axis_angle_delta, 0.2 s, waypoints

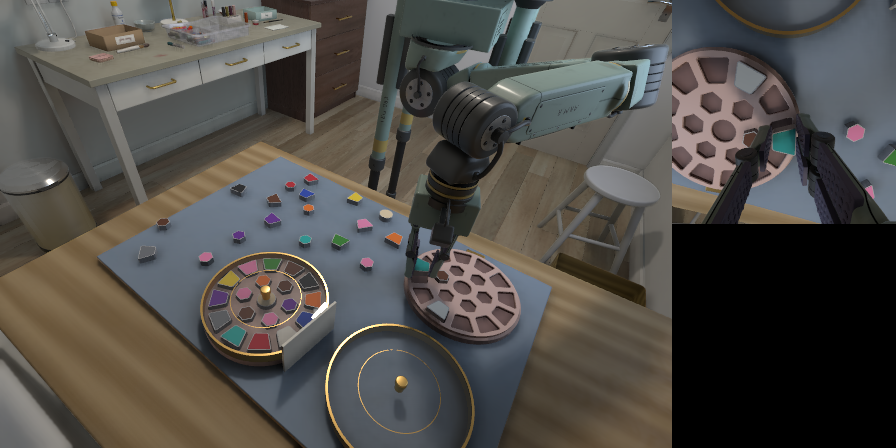R 651 144 846, 0 -1 -100, 20 -98 1, 24. Base. Camera 1068 176 1257, -68 -32 -66, -47 88 7

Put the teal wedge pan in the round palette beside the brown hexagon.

position: 0.0 0.3 -0.1; rotation: 0.49 -0.30 0.82 0.7; gripper: 1.9
base: 0.0 0.0 0.0
